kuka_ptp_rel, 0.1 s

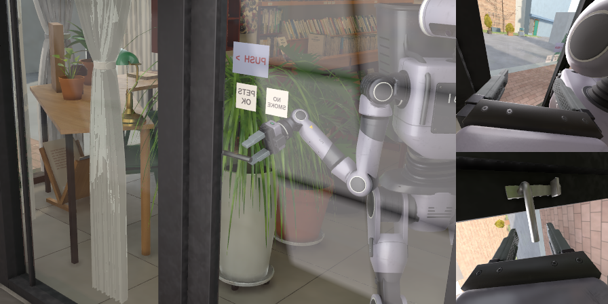R joints 1 0 127 129 -126 88 36, -16 -624 940, 42 -80 -42, -32 30 -90, 59. L joints 66 33 -9 140 -80 68 20, 256 67 1301, 15 -98 -10, -99 -15 -3, 94. Torso joints 383. Camera 1781 -849 1473, -96 8 -28, 8 100 3

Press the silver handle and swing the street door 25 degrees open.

R: PTP_REL {A1 0.43, A2 0.64, A3 -1.40, A4 -1.51, A5 -1.34, A6 -1.33, A7 -0.51}
